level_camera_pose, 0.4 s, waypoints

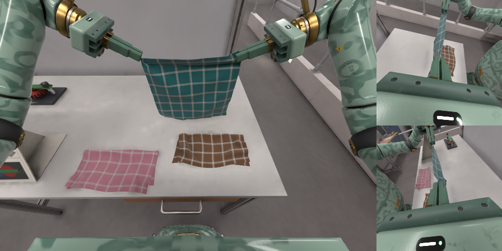R 137 172 368, -92 39 1, 2 1 100, 2. L -133 168 364, 87 50 0, -1 1 -100, 2. Base. Head 0 52. Camera 1331, 0 79 62, 100 0 0
R534543342408539501502501600002 L467542341587550500499501400002 B500500500 E500500

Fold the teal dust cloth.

R534547336404529501501501600000 L467546335588547499499500400005
